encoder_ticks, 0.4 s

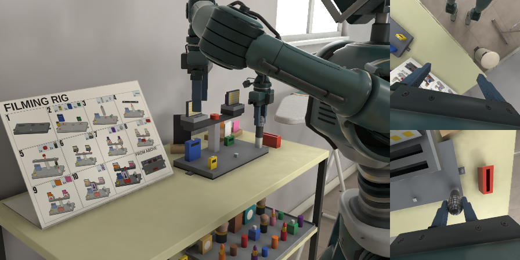R joints 83 110 -92 105 -90 81 27, 255 -575 127, 0 0 -100, -54 -84 0, 32. L joints 113 12 -89 88 -67 96 -103, 416 -11 324, 0 0 -100, 0 100 0, 110. Torso joints 490. Base. Camera 296 927 534, 13 -95 -29, -99 -14 1
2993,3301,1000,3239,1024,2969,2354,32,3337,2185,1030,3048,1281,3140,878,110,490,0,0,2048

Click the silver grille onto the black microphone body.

2991,3293,977,3228,1023,2947,2350,24,3338,2177,1030,3035,1283,3145,874,110,487,0,0,2048
